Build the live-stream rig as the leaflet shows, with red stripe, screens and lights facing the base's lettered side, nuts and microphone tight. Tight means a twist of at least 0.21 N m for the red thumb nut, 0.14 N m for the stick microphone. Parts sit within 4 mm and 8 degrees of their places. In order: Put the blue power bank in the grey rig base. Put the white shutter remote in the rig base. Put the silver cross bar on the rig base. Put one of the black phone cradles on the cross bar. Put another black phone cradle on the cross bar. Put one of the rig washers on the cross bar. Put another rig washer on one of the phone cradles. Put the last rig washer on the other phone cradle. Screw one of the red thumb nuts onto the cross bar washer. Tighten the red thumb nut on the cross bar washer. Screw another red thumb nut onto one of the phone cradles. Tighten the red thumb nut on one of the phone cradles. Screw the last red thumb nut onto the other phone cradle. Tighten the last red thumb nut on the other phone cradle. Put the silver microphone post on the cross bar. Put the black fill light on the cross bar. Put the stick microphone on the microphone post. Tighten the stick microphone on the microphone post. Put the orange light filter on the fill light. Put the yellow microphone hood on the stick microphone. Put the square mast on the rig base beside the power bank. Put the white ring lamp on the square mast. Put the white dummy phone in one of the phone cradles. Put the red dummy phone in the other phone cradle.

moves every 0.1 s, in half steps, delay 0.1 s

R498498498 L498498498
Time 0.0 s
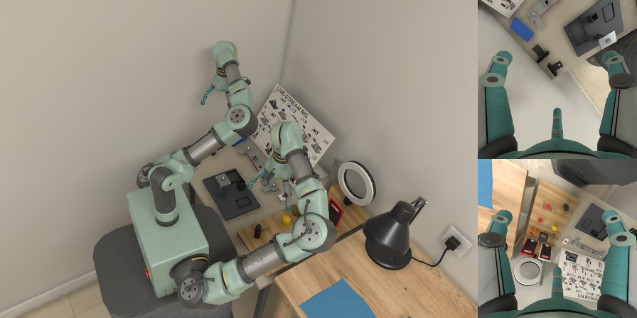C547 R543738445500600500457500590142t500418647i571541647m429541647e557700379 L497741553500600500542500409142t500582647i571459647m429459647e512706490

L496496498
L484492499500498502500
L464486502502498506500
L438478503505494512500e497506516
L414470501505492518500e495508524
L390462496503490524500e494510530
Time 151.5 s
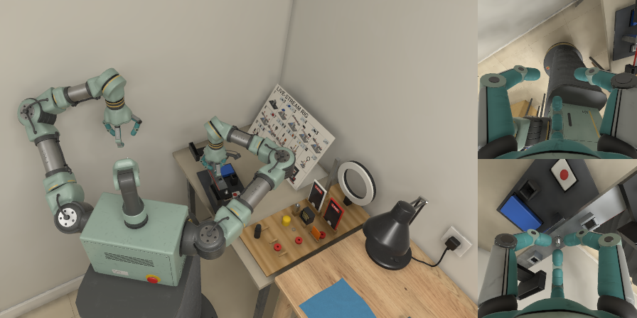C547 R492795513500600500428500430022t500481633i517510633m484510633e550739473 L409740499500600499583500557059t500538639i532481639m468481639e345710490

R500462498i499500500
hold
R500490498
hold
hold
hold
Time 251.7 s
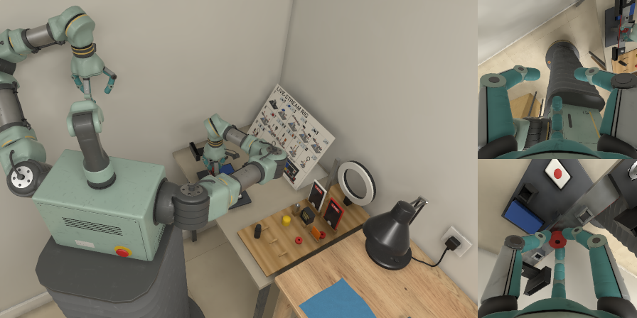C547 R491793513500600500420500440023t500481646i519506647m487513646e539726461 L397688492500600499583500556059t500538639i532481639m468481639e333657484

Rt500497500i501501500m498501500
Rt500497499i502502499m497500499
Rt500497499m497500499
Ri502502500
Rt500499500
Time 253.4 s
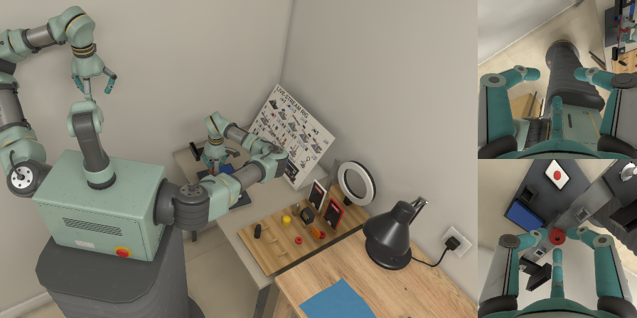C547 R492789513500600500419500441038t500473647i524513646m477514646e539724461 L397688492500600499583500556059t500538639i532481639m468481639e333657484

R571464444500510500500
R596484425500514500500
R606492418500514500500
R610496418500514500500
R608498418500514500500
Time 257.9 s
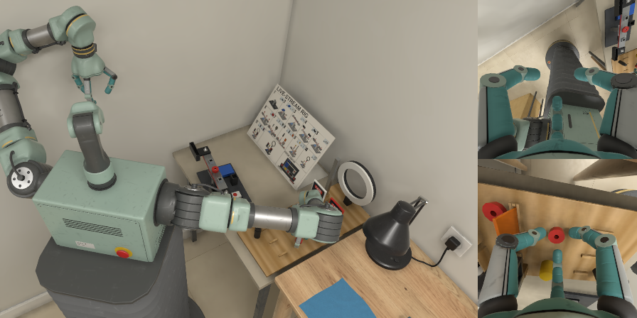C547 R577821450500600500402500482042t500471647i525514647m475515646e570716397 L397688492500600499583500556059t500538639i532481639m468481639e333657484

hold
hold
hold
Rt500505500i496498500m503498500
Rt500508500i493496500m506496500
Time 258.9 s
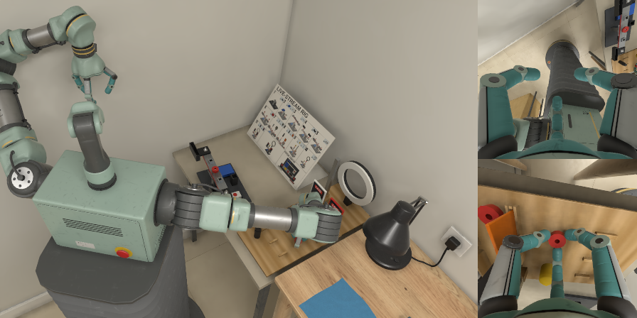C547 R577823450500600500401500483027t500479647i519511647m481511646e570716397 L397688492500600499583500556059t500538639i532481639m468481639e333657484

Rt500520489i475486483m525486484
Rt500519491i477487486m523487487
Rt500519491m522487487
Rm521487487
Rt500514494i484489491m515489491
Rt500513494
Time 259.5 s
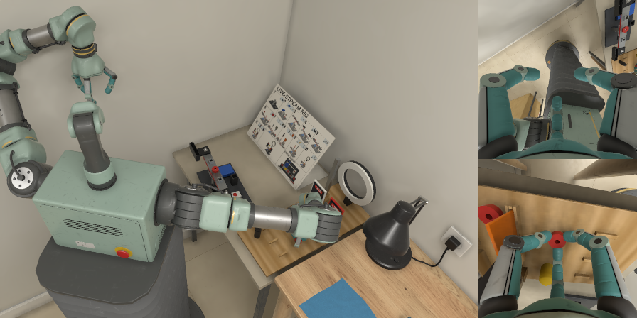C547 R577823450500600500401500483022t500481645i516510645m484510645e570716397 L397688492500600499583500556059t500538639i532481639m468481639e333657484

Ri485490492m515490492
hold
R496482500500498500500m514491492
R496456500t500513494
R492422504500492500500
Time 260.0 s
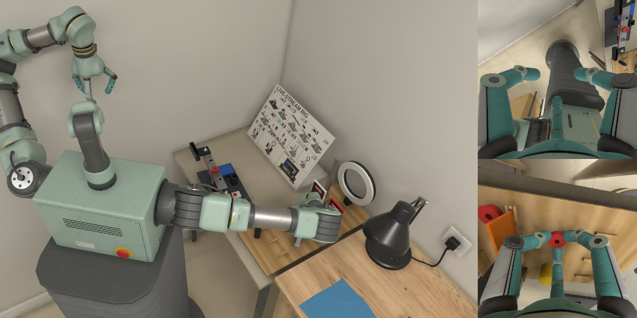C547 R577822450500600500401500483023t500480646i517510645m483510645e570716397 L397688492500600499583500556059t500538639i532481639m468481639e333657484

R488392509500480500500i486491492
R479374515500470500500
R475364519500462500500
R469364524500458500500t500515493i484489491m516489491
R465366528500454500500t500517492i481488489m518487489
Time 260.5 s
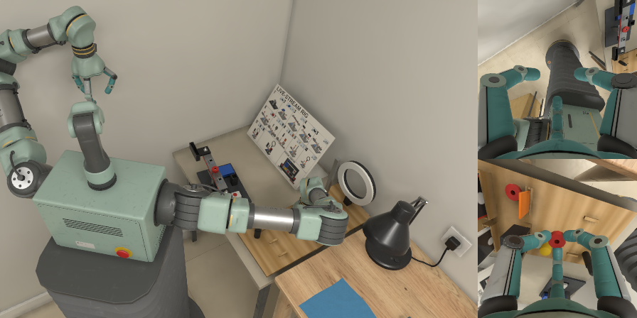C547 R574801452500600500405500468023t500480646i517510645m483510645e570707390 L397688492500600499583500556059t500538639i532481639m468481639e333657484

R454380540500454500500t500519490i479487487m520486487
R441400553500452500500
R424428568500452500500
R410454581498454500500t500518491i480487488e501524588
R401474589500454500500e496526604
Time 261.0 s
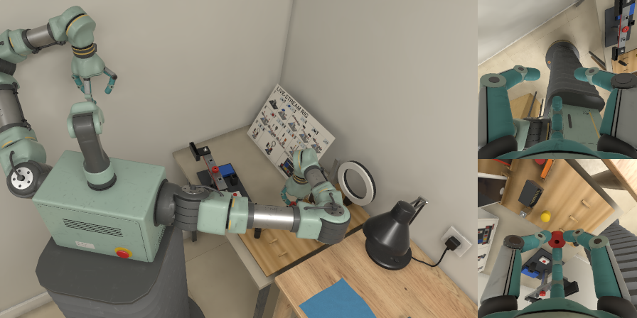C547 R564778462500600501421500438022t500481646i516510645m483510645e571705392 L397688492500600499583500556059t500538639i532481639m468481639e333657484

R397488594500456500500
R395494594500456500500
R395496594500458500500
R395496594500458500500
R395498594500458500500i481486488
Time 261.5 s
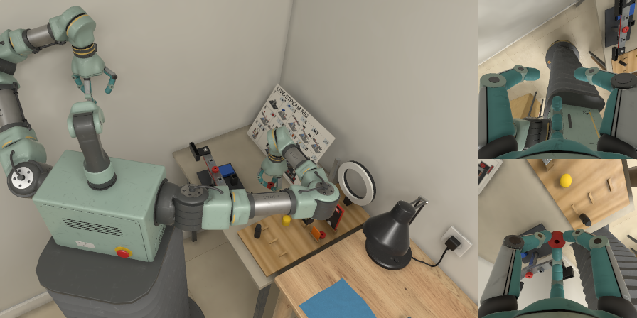C547 R543775482500600500446500416022t500481646i516509645m483510645e568711416 L397688492500600499583500556059t500538639i532481639m468481639e333657484

R395498594502458500500
R395498594502458500500
R395496594502458500500
R397496594500458500500
R397496594500456500500
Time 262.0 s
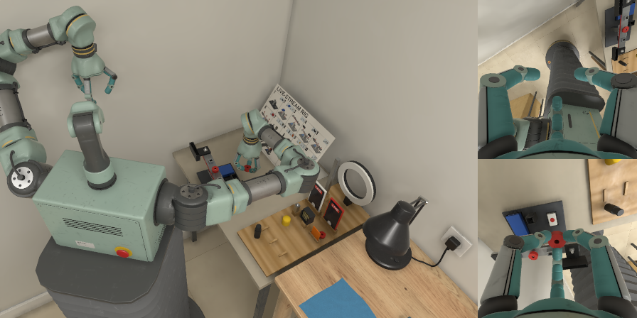C547 R521775502500600500474500403022t500481646i517509645m483510645e558714442 L397688492500600499583500556059t500538639i532481639m468481639e333657484

R395496594502456500500
R395496594502456500500
R395496594502458500500
R397496594502458500500
R397498592502458500500
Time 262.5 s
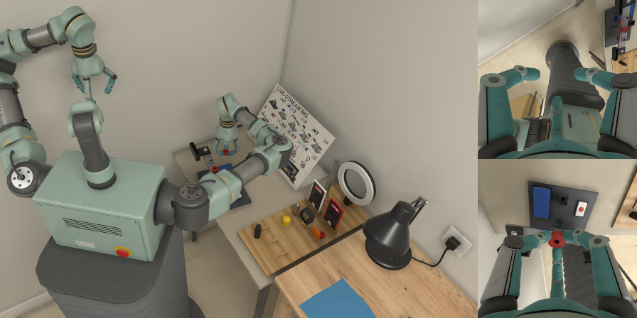C547 R499775523500600500506500400022t500481646i517509645m483510645e539713464 L397688492500600499583500556059t500538639i532481639m468481639e333657484

R406504585502462500500
R422518570502468500500t500519490m519485487
R446530547500478500500
R473540523
R492534506
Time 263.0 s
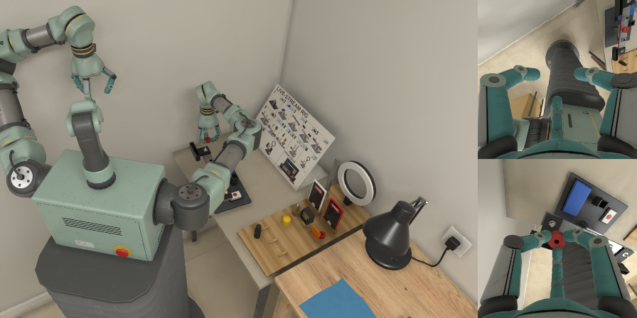C547 R481778540500600500532500405022t500481646i517509645m483509645e516712479 L397688492500600499583500556059t500538639i532481639m468481639e333657484

R500520498
R502506496502500502500
hold
hold
hold
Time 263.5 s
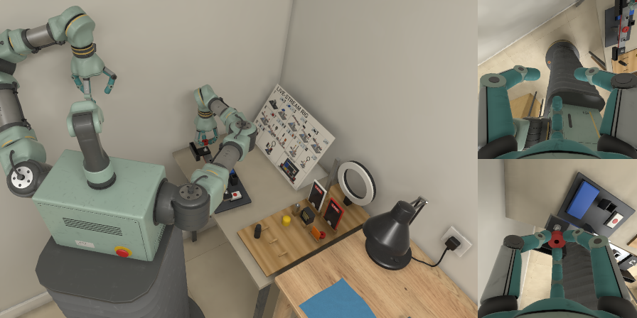C547 R480782542500600500534500406022t500481646i517509645m483509645e514715480 L397688492500600499583500556059t500538639i532481639m468481639e333657484

hold
hold
hold
Ri482485488
hold
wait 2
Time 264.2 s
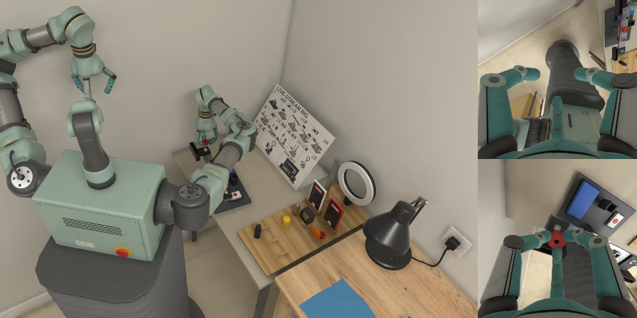C547 R480782542499600500534500406022t500480646i517508645m483509645e514715480 L397688492500600499583500556059t500538639i532481639m468481639e333657484

hold
R502498496
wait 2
R502506496
R502516496502500500500
R504524496504500500500
R504524496
R502516496i481487489m519485487
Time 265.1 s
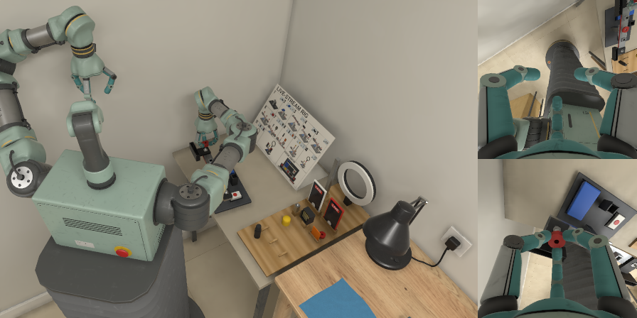C547 R480785542499600501534501406022t500480646i517508645m483509645e515717479 L397688492500600499583500556059t500538639i532481639m468481639e333657484

R500510494
hold
R498502494
hold
R500502494
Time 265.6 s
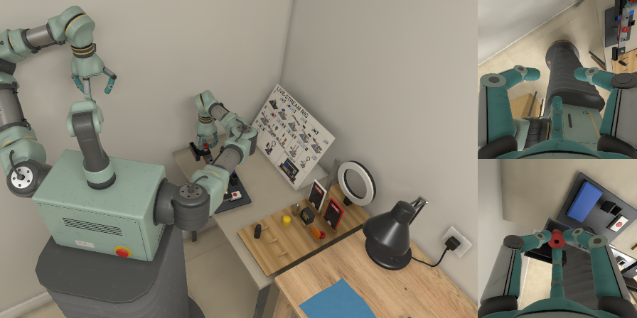C547 R480788541499600502534502406022t500480646i517509645m483509645e515719479 L397688492500600499583500556059t500538639i532481639m468481639e333657484

R500504496
hold
hold
hold
hold
R500492496
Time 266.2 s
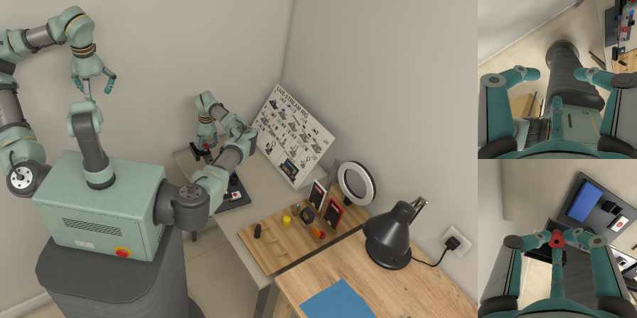C547 R480788541499600502534502406022t500480646i517509645m483509645e515719479 L397688492500600499583500556059t500538639i532481639m468481639e333657484

R500480496
R500470498
R500466498
R500476496
R500486496i482486489m518485488
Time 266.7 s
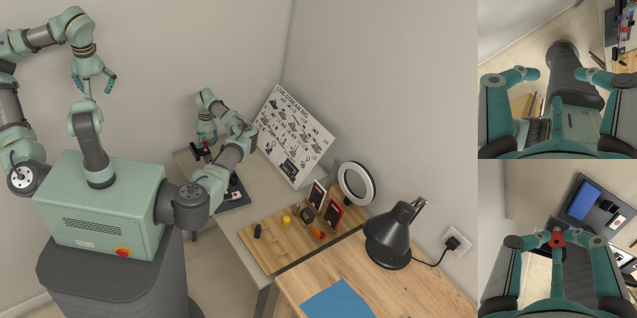C547 R480784541499600502534502406022t500480646i517509645m483509645e515717479 L397688492500600499583500556059t500538639i532481639m468481639e333657484

hold
hold
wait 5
R502506498502500500500
R502514498
R502518498504500500500
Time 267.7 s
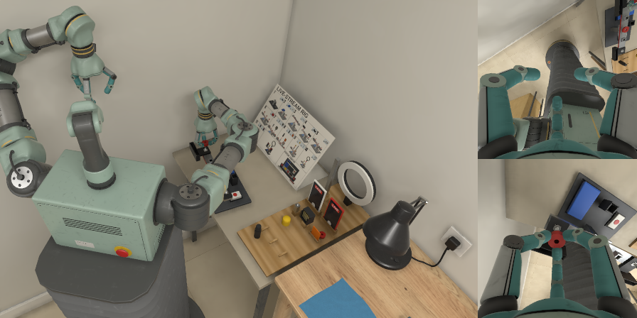C547 R480783541499600502534502406022t500480646i517508645m483509645e515716479 L397688492500600499583500556059t500538639i532481639m468481639e333657484

R500518498
R500512498
R500508496
R500502496
R500502496
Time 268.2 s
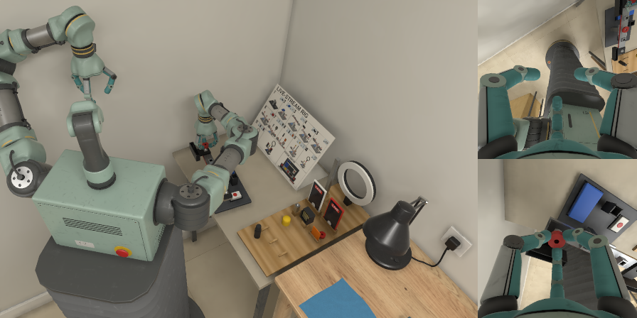C547 R480787542500600504534503406022t500480646i517508645m483509645e515719479 L397688492500600499583500556059t500538639i532481639m468481639e333657484

R500502496
R500502496i482487489m517485489
R500502496
R500502496
hold
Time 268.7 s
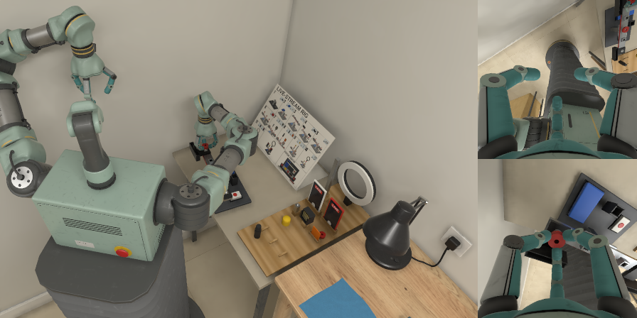C547 R480788541500600504534504406023t500480646i517508645m483509645e515719478 L397688492500600499583500556059t500538639i532481639m468481639e333657484

hold
hold
R500502498
R500506498
R500506496
hold
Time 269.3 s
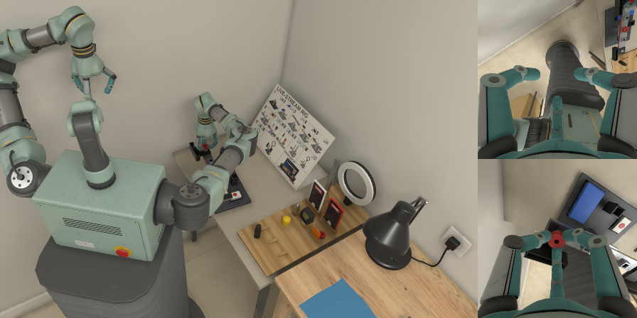C547 R479789541500600504534503406023t500480646i517509645m483509645e515720478 L397688492500600499583500556059t500538639i532481639m468481639e333657484

hold
R500500498500542500500t500518491i484488491m516486490
R500500498500586502500t500516492i487489492m513487492
R500500498500620504500t500514493i488490494m511488493
R500500498500630504500i490491495m510489494e488530497
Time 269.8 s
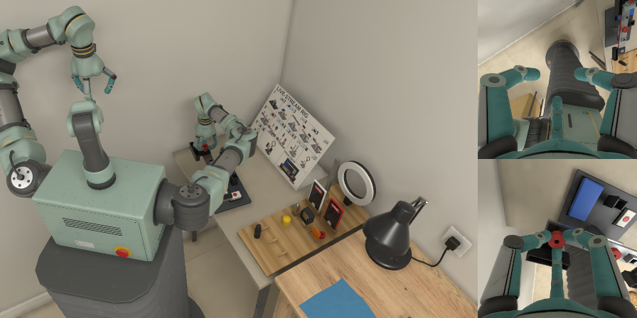C547 R479790541500600504515503401023t500480646i517509645m483509645e515721478 L397688492500600499583500556059t500538639i532481639m468481639e333657484

R502500498500632504500t500513494i490492495m509489495
R502500498500632504500t500512494i491493495m508490495
R502500498500634504500
R502500498500634504500i492493496e488512503
R502498498500634504500t500511495m508491495
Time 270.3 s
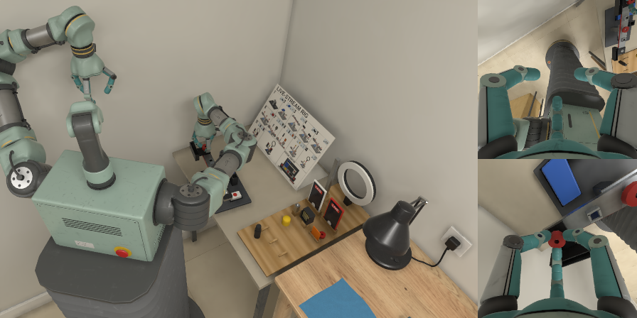C547 R479790541500600503428502430023t500480646i517509646m482509646e514726477 L397688492500600499583500556059t500538639i532481639m468481639e333657484

R502498498500626504500e492502502
R504500498500590502500
hold
R504498498500516500500
hold
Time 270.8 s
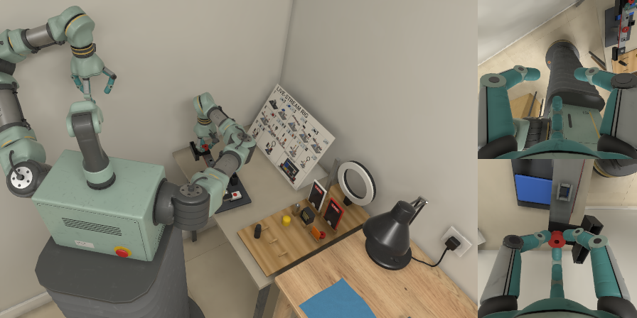C547 R479790541500600503400500500024t500480645i517509646m482509646e513727477 L397688492500600499583500556059t500538639i532481639m468481639e333657484

hold
Rt500509496i494495497m506493496
Rt500503499i498498499m502498499
Rt500499500i501500500m499500500
R502492498498500500500t500498500i501500500m499500500
R498486498494492500500t500499500
R498486498494454498500t500499500i501500500m499500500
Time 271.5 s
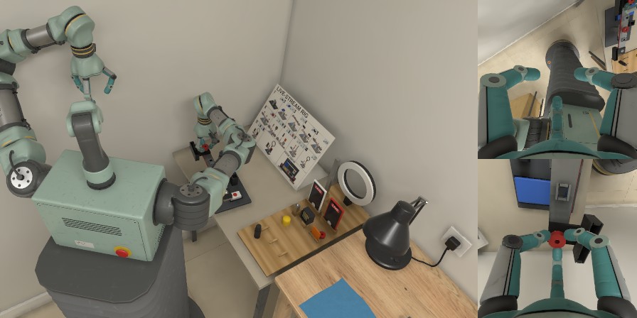C547 R479790541500600503400500502027t500479646i519510646m481511646e513727477 L397688492500600499583500556059t500538639i532481639m468481639e333657484

R498488498496410498500
R500494496500378500500
R500496496500364500500t500499500i502501500m499501500
R500496496500360500500t500498500m499501500
R500496496500360500500i501502500
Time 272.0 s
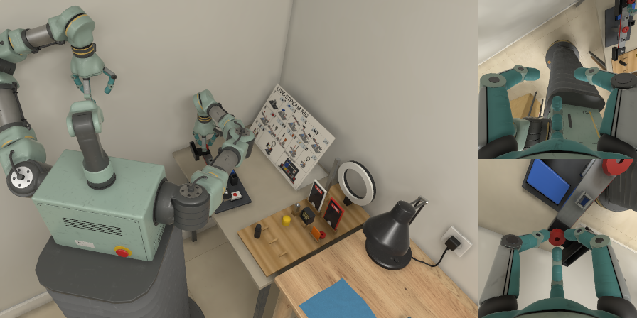C547 R479788541500600500417500444029t500478646i520510646m480511646e513722479 L397688492500600499583500556059t500538639i532481639m468481639e333657484

R500496496500360500500t500498501
R502498496500360500500m499501501
R502496498500360500500i501501501
R502498496500360500500
R500496496500360500500i501500500
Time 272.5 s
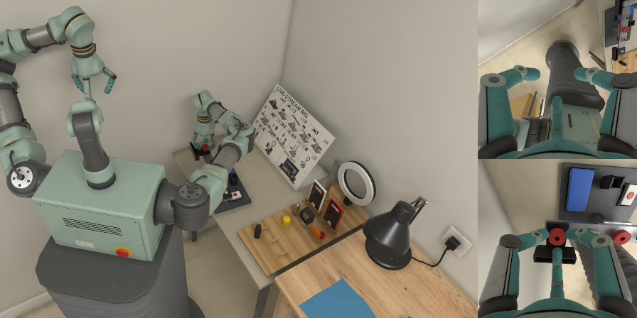C547 R479788541501600500505500400033t500475647i521512646m479512647e513717480 L397688492500600499583500556059t500538639i532481639m468481639e333657484

R500496496500360502500
R502496496500360500500
R502496498500360500500e490494505
R500498498500358500500
R500498498500358500500
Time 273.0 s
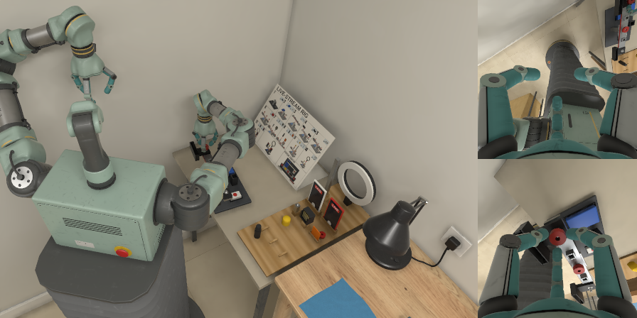C547 R479788541500600500588500452034t500475647i522512646m478512647e513713481 L397688492500600499583500556059t500538639i532481639m468481639e333657484

R500498496500360500500
R500498496500360500500
R500496496500360500500
R502496496500360500500
R502496496500360500500
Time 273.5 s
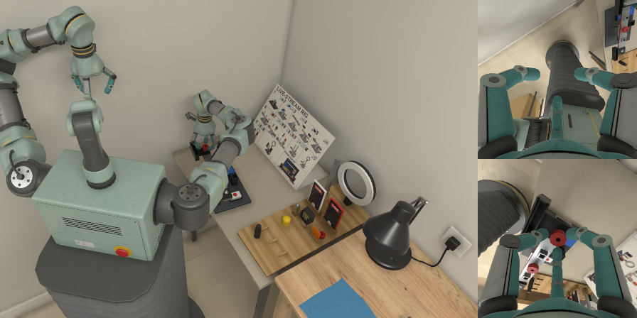C547 R479788541500600500586500551034t500475647i522512646m478512647e512710481 L397688492500600499583500556059t500538639i532481639m468481639e333657484

R502498496500366500500t500504500i497498500m504498500
R500502498500404500500t500511500i490495500m510495500
R500506496t500504499i496498499m505497498
Rt500506497i491495496m510494495
R500504496500504500500t500509495i488493493m515493492
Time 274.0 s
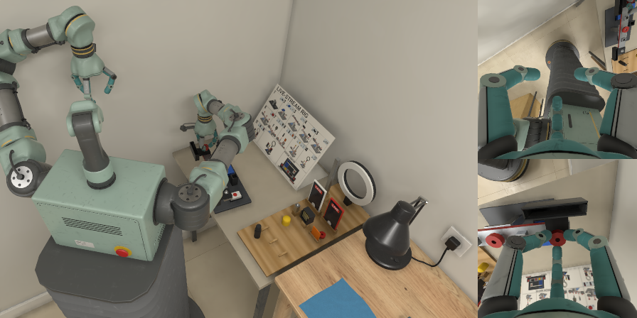C547 R479788541500600500522500598024t500481647i517510647m481510648e512708482 L397688492500600499583500556059t500538639i532481639m468481639e333657484

R500502496500544500500
R500502496500586500500t500507497i490494495m513495494
R500502496500620502500t500502499i496498498m507498497
R498502496500632502500m506497498e498524498
R498502496500638500500i495499498
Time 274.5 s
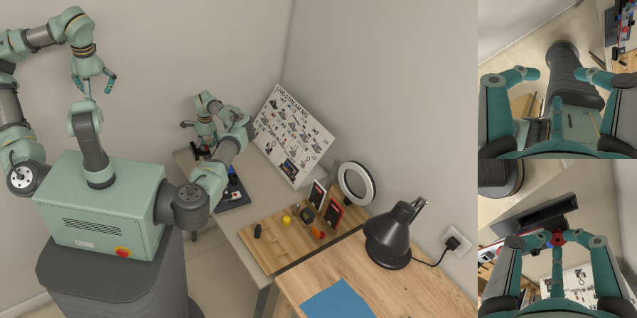C547 R479789541500600500555500583022t500481646i517509646m483510646e512709481 L397688492500600499583500556059t500538639i532481639m468481639e333657484

R498502496500638500500
R500502496500638500500
R500502496500638500500
R500500496500638500500
R500500496500638500500
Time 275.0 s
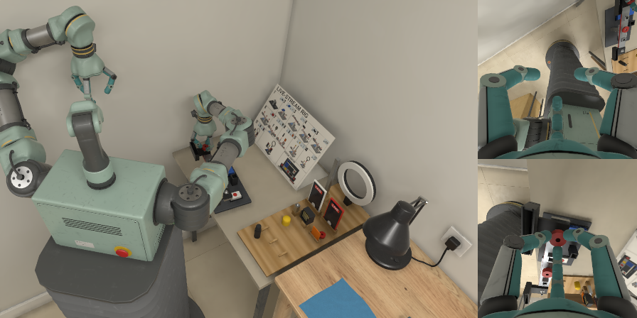C547 R479789541500600500600500500023t500481646i518509646m483510646e512712481 L397688492500600499583500556059t500538639i532481639m468481639e333657484

R500500496500638500500
R502502496500638500500m505496497
R502502496500640500500i493499498e494526498
R502500496500640500500m504496498
R502500496500640500500
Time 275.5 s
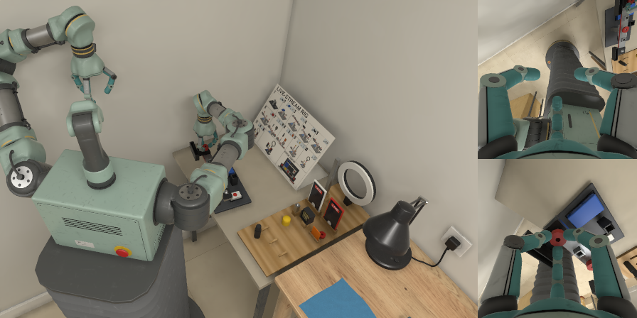C547 R479789542500600500555500416023t500481646i518509646m484510646e512715480 L397688492500600499583500556059t500538639i532481639m468481639e333657484

R502500496500638500500
R500500496500638500500
R500500494500638500500
R500500494500638500500
R500500494500638500500e490530497
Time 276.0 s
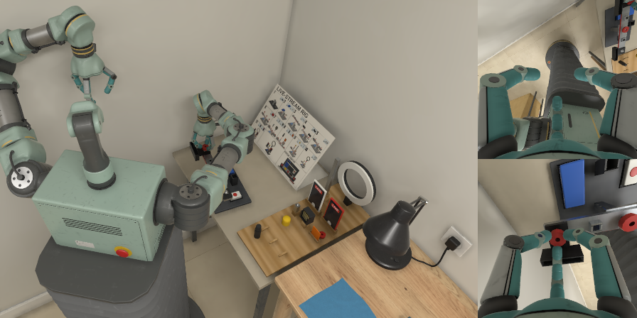C547 R479789542500600500460500409023t500481646i518509646m483509646e512719480 L397688492500600499583500556059t500538639i532481639m468481639e333657484

R500500496500638500500
R500500496500638500500
R500500496500638500500
R500500494500638500500
R500500494500638500500e488516501
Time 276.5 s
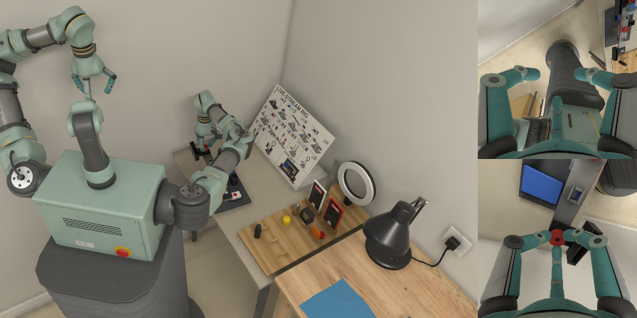C547 R479789542501600500401501484023t500480646i517509646m483509646e512724479 L397688492500600499583500556059t500538639i532481639m468481639e333657484

R500500494500638500500
R500500496500638500500e490502503
R500500496500630502500
R500500496500594502500
hold
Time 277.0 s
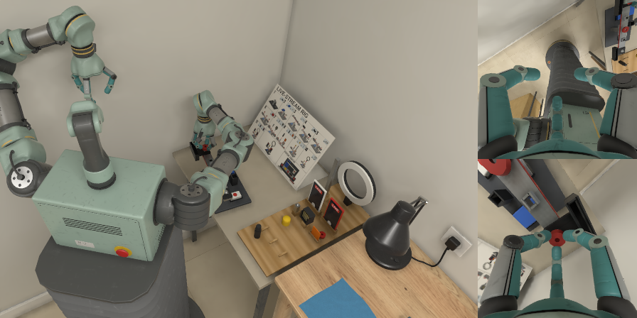C547 R479789542500600500433500574023t500480646i517509645m482509646e511726478 L397688492500600499583500556059t500538639i532481639m468481639e333657484

R500500496500518500500
hold
Rt500504499i496498499m506498498
hold
Rt500502499i498499499m503499499
Rt500499500i499500500m500499500
Rt500498500i501501500m499500500
Rt500498500i502501500m498501500
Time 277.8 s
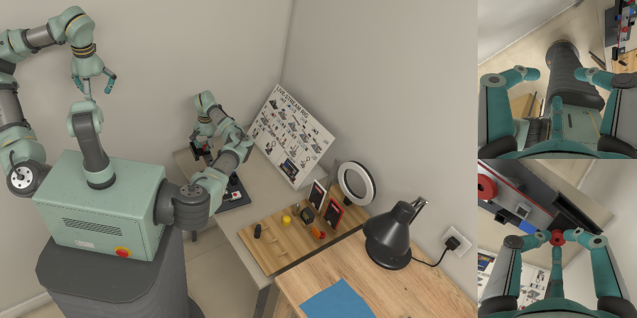C547 R479789542500600500450500587025t500480646i517509646m481509647e511727478 L397688492500600499583500556059t500538639i532481639m468481639e333657484

hold
Ri501501500
R500496496
R500490496
R502488496500476500500t500499500m499501500
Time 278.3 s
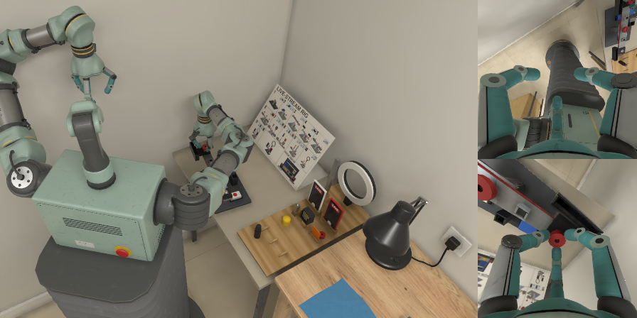C547 R479789541500600500450500587029t500478646i519511646m479510647e511727478 L397688492500600499583500556059t500538639i532481639m468481639e333657484

R502490498500434500500
R502494498500394500500i501501500
R502496498500374500500t500499500i502501500m499501500
R502496496500368500500t500498501
R500496498500366500500m500501500
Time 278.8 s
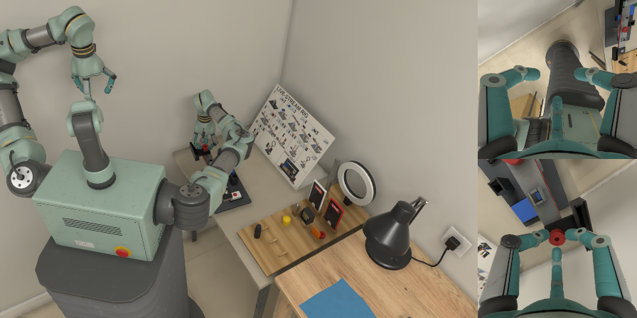C547 R479788541500600500410500545031t500477646i520511646m478511647e512723479 L397688492500600499583500556059t500538639i532481639m468481639e333657484

R500496498500364500500i501501501m500501500
R500498496500364500500
R502496496500364500500
R502498496500364500500
R502496498500366500500
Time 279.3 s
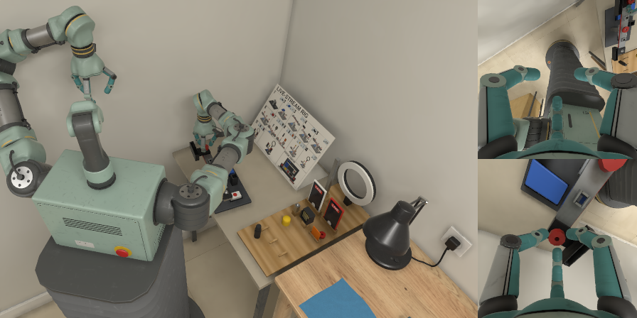C547 R479788541501600500414500449034t500475647i522513647m478512647e513719480 L397688492500600499583500556059t500538639i532481639m468481639e333657484

R500498496500366500500
R500496496500364502500
R500496496500364502500
R502498496500364500500
R502498498500364500500
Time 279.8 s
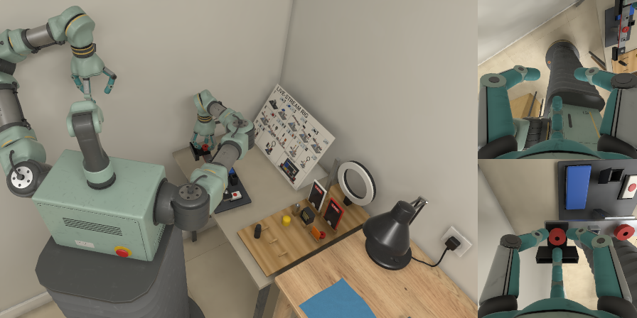C547 R479788541500600500495500400034t500475647i522513647m478512647e513715480 L397688492500600499583500556059t500538639i532481639m468481639e333657484

R500496496500364500500
R500496496500366500500
R500496496500366500500
R500498498500364500500
R500498496500364500500e492502502
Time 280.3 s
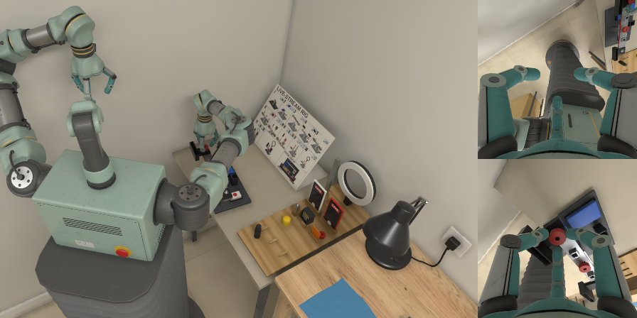C547 R479788541500600500581500441034t500475647i522513647m478512647e512711481 L397688492500600499583500556059t500538639i532481639m468481639e333657484

R500498496500364502500
R502496496500364502500
R502496498500364502500
R502496498500364500500
R500498496500366500500
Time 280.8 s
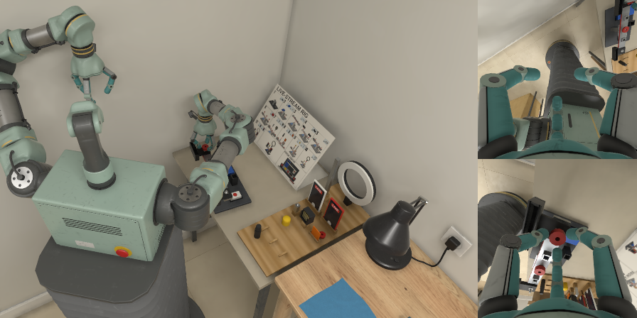C547 R479788541499600500593501536034t500475647i522513647m478512647e512710481 L397688492500600499583500556059t500538639i532481639m468481639e333657484

R500498496500366500500
R500498496500364500500
R500498496500388500500t500509500i492495500m507496500
R502502498500430500500t500503499i497498499m503499499
R502504496t500506498i492495497m508496497
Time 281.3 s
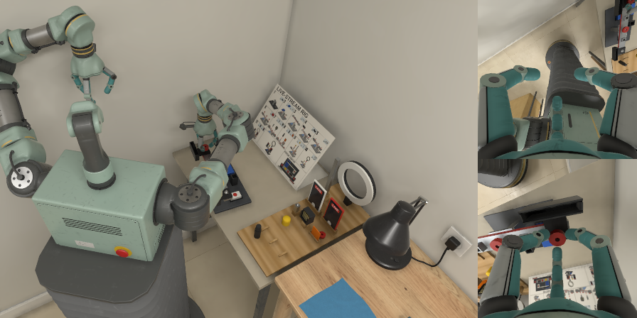C547 R479788541500600500527500596027t500479647i519511647m481511647e511707482 L397688492500600499583500556059t500538639i532481639m468481639e333657484

R502504496t500501500i495497500m501500500
R502502496500522500500t500501500i499500500m501500500
R502502496500566500500t500504499i495497498m506497498
R502502496500606500500t500505498i494497497m508497497
R502502496500628500500t500504498i494497497m507496497
